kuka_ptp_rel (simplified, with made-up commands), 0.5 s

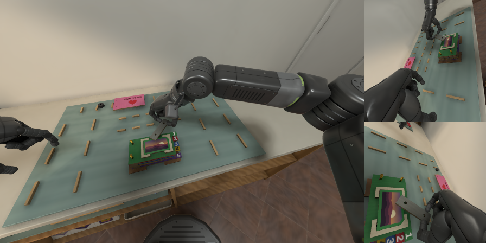R joints 110 23 -87 103 87 -58 18, 478 66 82, 0 0 -100, 42 91 0, 10, tips 18 29 106, 18 64 108, 6 45 63, -10 43 55, -22 42 51. L joints 131 106 -83 131 111 -83 -4, 321 360 147, 0 0 -100, -82 58 0, 46, tips 14 -5 123, 15 -89 123, 7 -44 74, -10 -40 66, -21 -39 59. Torso joints 149. Base. Head 0 36. Camera 188 2 421, 66 0 -75, 0 -100 0

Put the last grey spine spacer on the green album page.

R: PTP_REL {A1 -4.20, A2 -15.55, A3 6.01, A4 -13.27, A5 13.93, A6 -5.97, A7 -31.56}
R: GRIP(0.0)
L: PTP_REL {A1 0.05, A2 -0.08, A3 0.11, A4 0.09, A5 0.02, A6 -0.06, A7 0.19}
L: GRIP(46.6)
